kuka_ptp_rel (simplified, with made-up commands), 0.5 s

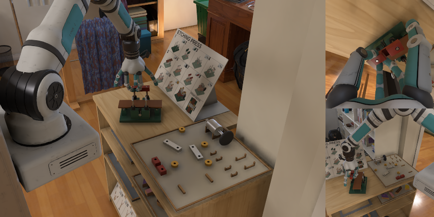R joints -34 52 83 -2 43 165, 582 342 121, 4 0 -100, -65 -76 -2, 19, tips 0 -19 147, 90 -29 145, 10 13 146, -10 14 146, -89 -29 145. Torso joints 742. Base. Camera -127 -704 842, 53 64 -55, 77 -64 -1

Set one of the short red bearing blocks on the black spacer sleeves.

PTP_REL {A1 -0.23, A2 -0.16, A3 0.29, A4 -0.01, A5 -0.14, A6 0.24}
GRIP(3.9)
